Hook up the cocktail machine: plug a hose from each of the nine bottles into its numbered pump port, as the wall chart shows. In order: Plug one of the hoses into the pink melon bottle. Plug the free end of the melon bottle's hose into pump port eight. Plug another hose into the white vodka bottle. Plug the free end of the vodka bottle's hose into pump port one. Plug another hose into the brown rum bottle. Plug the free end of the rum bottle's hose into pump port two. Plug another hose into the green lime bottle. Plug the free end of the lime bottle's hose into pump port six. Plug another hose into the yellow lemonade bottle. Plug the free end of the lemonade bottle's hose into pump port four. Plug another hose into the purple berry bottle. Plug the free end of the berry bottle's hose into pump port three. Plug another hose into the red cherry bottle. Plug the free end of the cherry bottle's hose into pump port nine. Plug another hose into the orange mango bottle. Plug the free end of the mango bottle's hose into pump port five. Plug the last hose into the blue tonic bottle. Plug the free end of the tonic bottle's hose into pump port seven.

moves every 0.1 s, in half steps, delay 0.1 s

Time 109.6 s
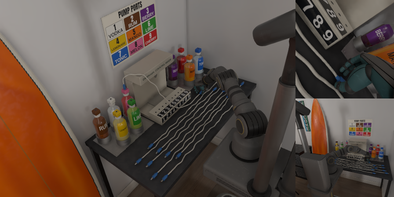C538 R558762593510599512424500565025t512521605i520558605m506558605e576677504

Rt501506500i500494500m500495500
Rt501506500m500495500
Rt500506500i500494500m500495500
Rt500505500i500494500m500494500
Rt500500499i500494500m500499500
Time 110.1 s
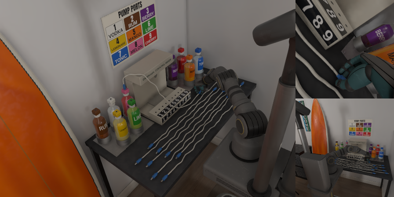C538 R558762593510599512424500565013t513527605i520552606m506552606e576678504

Ri500493499
Rt500500499i500493499
Rt500506499i500498499m499496499
Rt501515496i499496498m499493497
Rt502521493i498493497m499490496
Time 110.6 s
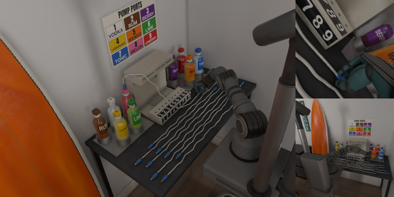C538 R558762593510599512424500565009t513527604i520546605m505551606e576678504

Rt502522492i498491496m499489495
Rt502520492i497490496
R500496500t502520492
R500490500t502518493i498491496
R500480502t501516494i499492497m500491496
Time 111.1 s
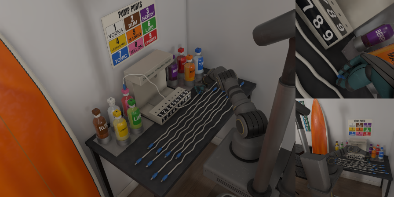C538 R558762593510599512424500565008t513529604i519547605m505551605e576677504

R500470500t501514495
R500464500i498493497
R500462500
R500472500
hold
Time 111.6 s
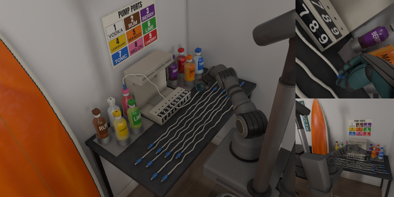C538 R558756593510599512424500565008t513528604i520547605m505551605e575673503

hold
hold
hold
R500490500500500502500
R500474502501502504500
R506436509500508510500
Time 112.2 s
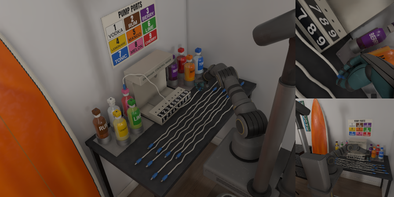C538 R558755593510599512424500565008t513528604i520547605m505551605e575672502

R510398518500514518500
R518358529500524529500
R522332536499534537500
R523320542497544544500
R519318545493550546500
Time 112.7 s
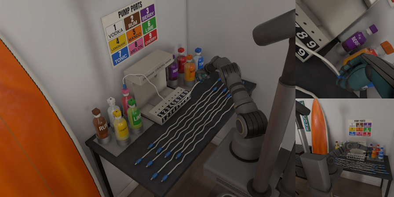C538 R560733597497599512434489574008t513528604i520547605m505551605e579664500

R513330542490558549500
R506344540486562550500t501516494i499492497
R496364531484568550500t502518494i498491497
R484386524479572549500t502520492i498490496m500489495
R470414514477574546500
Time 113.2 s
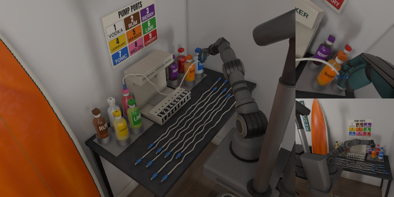C538 R561703605470595510472481594008t513528604i520547605m505551605e579660498

R460436504474576542500
R450462494475578538500e429478472
R442482485474580532500t501515495i498493497m499492496e418482466
R434504475477580525500e404488460
R426520466478580521500m499491496
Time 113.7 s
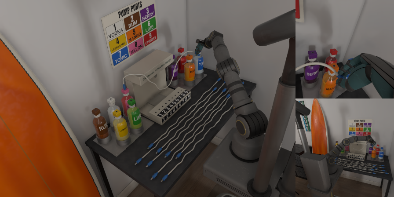C538 R553693605453587514524497597008t513528604i520546605m506551605e567656493

R419538453482578514500m499491497
R413554442487578509500t502517494i498492497m499491496
R406576429497572505500t502519493i498491497m499490496
R402594420509562504500t502521492i498490496m498489495
R412604420524540516500
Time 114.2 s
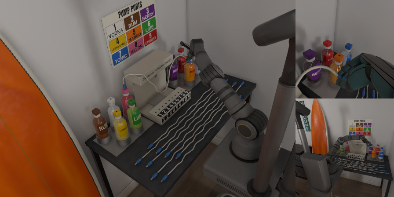C538 R537702596457585529567509574008t513528604i519546605m506551606e546659481

R428606427534518526500m499488495
R452598442540500535500t502516494i499493497m500491496
R472590455538490535500t502518493i498492497m500490496
R487576466538484535500t502519492m499489495
R491560475538482535500i498491496e625436575
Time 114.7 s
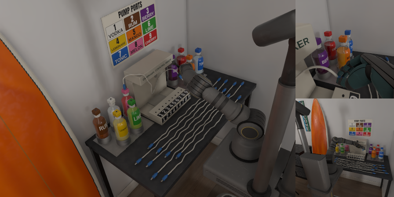C538 R526721584446569549572507569004t513530604i519544605m505549605e542655472

R491542484541476541500e628466590
R485530489544470548500e608506588
R486528493542466555500t501515494i498493497m500491496
R491528494538466556500t500510497i499496499m501494498
R495520495528472547500t500506498i499498499m501496498
